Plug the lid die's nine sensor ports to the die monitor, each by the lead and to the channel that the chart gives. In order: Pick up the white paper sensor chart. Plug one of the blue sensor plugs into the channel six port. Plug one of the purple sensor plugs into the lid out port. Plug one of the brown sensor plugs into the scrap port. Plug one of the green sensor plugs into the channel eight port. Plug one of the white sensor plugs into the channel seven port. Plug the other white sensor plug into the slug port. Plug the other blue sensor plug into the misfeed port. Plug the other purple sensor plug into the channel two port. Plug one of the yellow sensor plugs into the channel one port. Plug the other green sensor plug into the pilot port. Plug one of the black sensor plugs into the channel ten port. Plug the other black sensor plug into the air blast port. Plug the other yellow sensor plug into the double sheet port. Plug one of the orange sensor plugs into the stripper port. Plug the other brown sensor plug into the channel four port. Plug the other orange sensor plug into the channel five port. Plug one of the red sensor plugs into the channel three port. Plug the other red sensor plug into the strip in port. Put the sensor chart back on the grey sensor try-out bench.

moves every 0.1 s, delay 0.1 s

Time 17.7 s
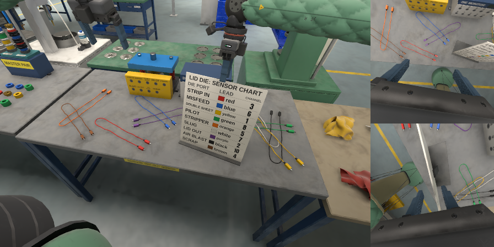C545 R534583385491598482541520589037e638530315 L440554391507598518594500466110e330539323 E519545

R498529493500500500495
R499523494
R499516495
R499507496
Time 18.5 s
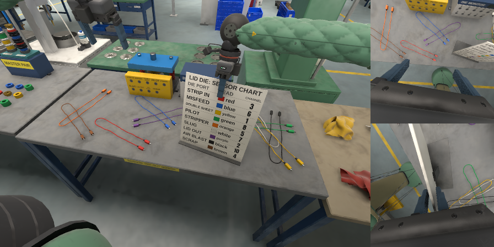C545 R533598382492598482542520589020e639537316 L440554391507598518594500466110e330539323 E519545

hold
hold
hold
hold
R500495498 L509498495499498495500
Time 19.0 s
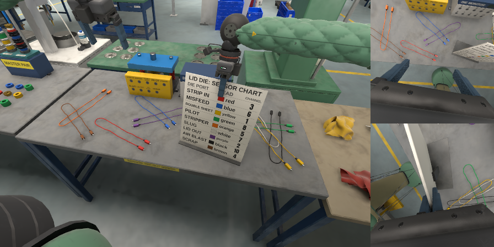C545 R533598382492598482542520589004e639537316 L440554391507598518594500466110e330539323 E519545

R500492498 L520499492496496489494
R500486499 L537498486491492480500e504498505
R501480499 L550494482486488473489e504499506
R504475498500501501500e498489500 L559487478480484468500e504500506
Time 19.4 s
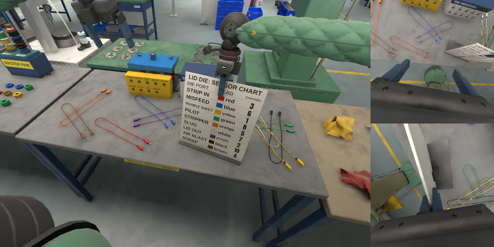C545 R533596382492598482542520589004e638536316 L447555388520597513595484472104e330539323 E519545

R510471496501502501500 L562480476475481465495
R521472495501505500500 L559472478471479465500
R532479492500509500500 L553466483469479467496
R546484490499513500500 L547461489466479469500
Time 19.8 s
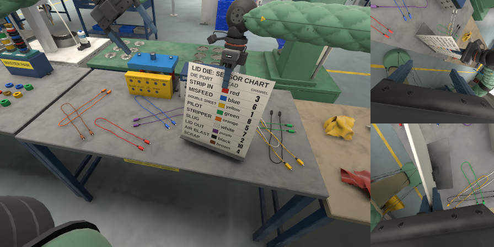C545 R537587381491598483544519587004e642530312 L471548379561579494579440508094e331539325 E519545

R556489489500515500500 L542458495464480470495e505503507
R563491488500516500500 L535456503461480472500e503503506
R564491486500517501500 L528456510460480473495e505503507
R566491485500518501500 L522458518458480475500
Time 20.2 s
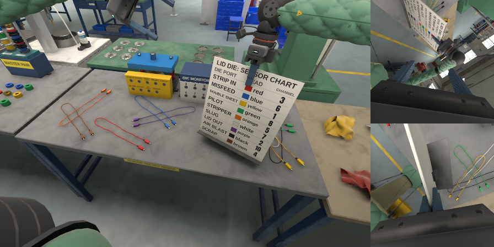C545 R557583378488598485561519577004e656529298 L488532378589543485542432560085e332540326 E519545

R564492486500518500500e531505460 L516463525458480476495
R565491486500518501500e529503458 L510468533456481477500
R566491486499518501500e527502457 L505475540455481478495
R565492486500517501500e523505460 L501484545456481480500
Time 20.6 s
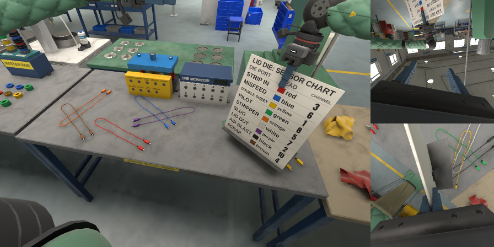C545 R584581372484598489579519558004e671530278 L495517388600504498503475597075e332542328 E519545

R566491486500518500500e522506459 L497491550455480480496
R565491486500518501500e519507461 L493502552456481482500
R565491486500518501500e516507464 L490511553456481483495
R564492486500517501500e514506465 L487523552456480485500
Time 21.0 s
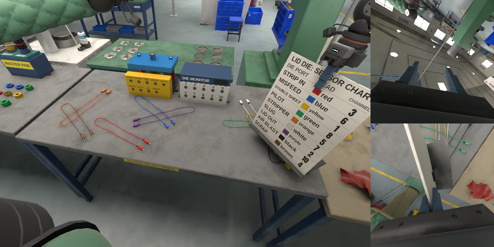C545 R610579367482598493591519536004e680532259 L494514408595486527480538590066e333543330 E519545

R565492486500517501500e512505467 L485532551456479486495
R565492485500518501500e510505469 L482542546457479488500
R565492485500518501500e509506469 L481552542456479489495
R562491486501517501500e507507474 L481558533458479492500
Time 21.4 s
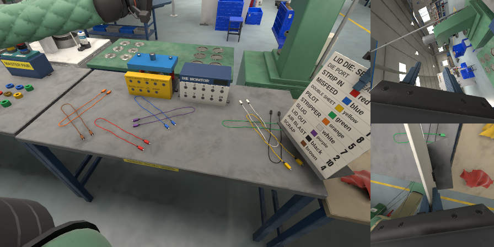C545 R637578362480598497597520511004e686534242 L488527430581496559473586543056e335540332 E519545

R562491486500517501500e505505478 L479566527457479494495e512489514
R555492488500515501500e504504484 L479571517457479496500e512489513
R543492491500512501500e502502490 L479572507459480498495e514491515
R529493494501509501500e501502496 L480573496459481501500e513493515
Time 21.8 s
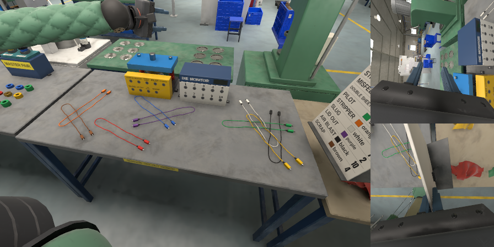C545 R662576356481598502597519488004e689536230 L480553441563529572479596479046e337537335 E519545

R518494495500506500500e500501501 L479574486458482503495e516494517
R507495497e499501505 L480572474458483505500e515494517
Re499500508 L481567465458485506495e516495517
R498496500 L482561455457487508500e517496518
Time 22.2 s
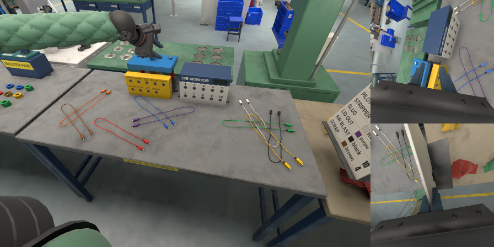C545 R671575354481598504596520479004e689536226 L472583437544570557490567426036e340536338 E519545

L483553446456490510494e518498519
L485542438456494511500e518498519
R499495499501500501500 L488537438458499510500e520500521
L503544463471515504500e529508530
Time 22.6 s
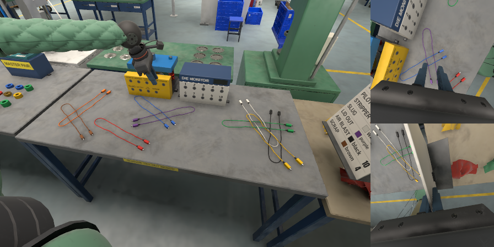C545 R671575355481598504596520479004e689536226 L466606416527596510498511401025e344535343 E519545

L518558492485531496500e538518539
L528568511495540489500e546527544
L530570517498541485500e549534543
R498496499 L528566517500538483500e547540538
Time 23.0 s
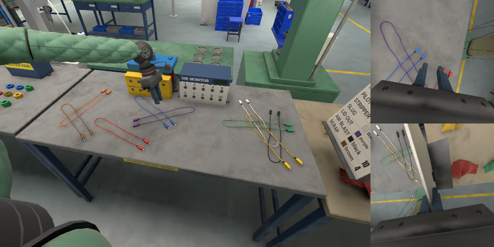C545 R671575355480598504596520479004e689536226 L471628409524594475464485408025e356541355 E519545

L524556514501533483500e542539530
L517542509502525486500
L510528505502516491500
L504512503502508495500
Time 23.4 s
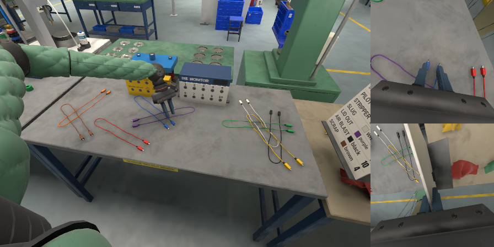C545 R671576354480598504596520479004e689536224 L481652414529587461424496435025e370555365 E519545

hold
hold
hold
hold
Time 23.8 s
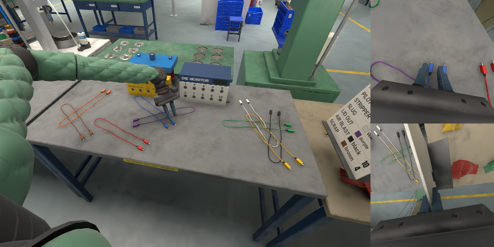C545 R671575354480598504596520479004e689536225 L483656415530587460419500441025e372558366 E519545

hold
R497495500 L498499500
R496495500 L497499501
R496495500
hold
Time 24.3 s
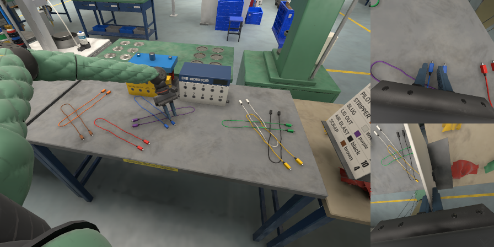C545 R670576354480598504596520479004e689536225 L482656416530587460419501441025e372558366 E519545

hold
hold
L498505499499499500500
L498512498499498500500
L497516498
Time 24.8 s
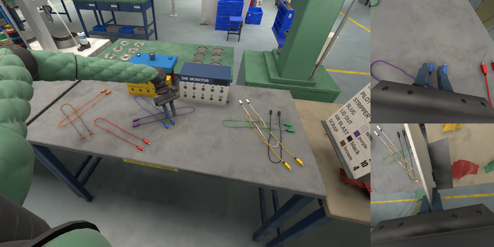C545 R670576355480598504596520479004e689536225 L482656416530587460420500440025e372558366 E519545

L498515499500499500500e510508505
L498514500e513509507
L499514499e513508507
L499509499e510508505
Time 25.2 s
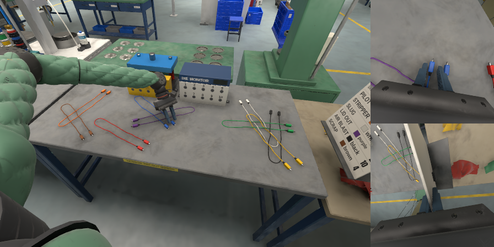C545 R670576355480598504596520479004e689536225 L482664416530587460421500439025e373561367 E519545

L499502499
hold
R498495499 L498498499500500500475
hold
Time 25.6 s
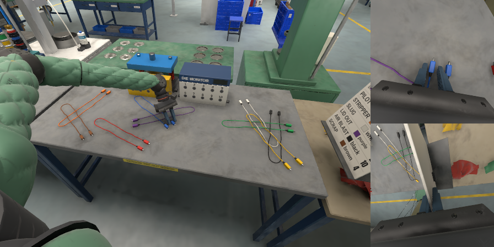C545 R670576354480598504596520479004e689536225 L482666415530587460421500439025e374562367 E519545

hold
hold
hold
hold
